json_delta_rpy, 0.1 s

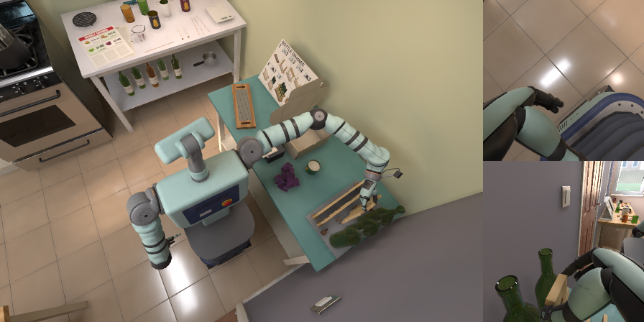R -363 -574 1118, -70 -6 -71, -9 100 0, 29, tips 12 11 104, 13 68 105, 5 37 54. L 32 267 469, 15 -77 -62, -1 -63 78, 81, tips 13 10 103, 18 -89 104, 3 -90 105. Base. Camera -309 46 2036, 36 -24 -90, -47 -88 4

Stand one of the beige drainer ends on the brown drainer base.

{"right": {"position": {"x": 0.7, "y": 2.8, "z": 24.1}, "rotation": {"roll": 0.2, "pitch": 0.1, "yaw": 0.3}, "grip": 0.17}}
